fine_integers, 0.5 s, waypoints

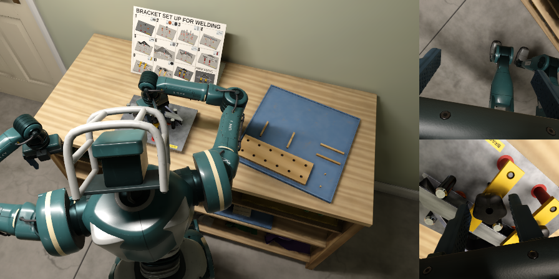R 459 -112 118, 1 0 -100, -29 96 0, 47. L 347 269 156, 0 0 -100, 0 -100 0, 110. Base. Camera -363 -70 1200, 52 -17 -84, -29 -96 1
45886,-11164,11751,-4581,31020,-11,4677,34676,26920,15606,31415,0,-2,11000,0,0,0

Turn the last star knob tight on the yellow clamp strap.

45948,-11127,11785,-11873,29026,19,4677,34688,26955,15603,31415,0,-1,11000,-40,0,-4
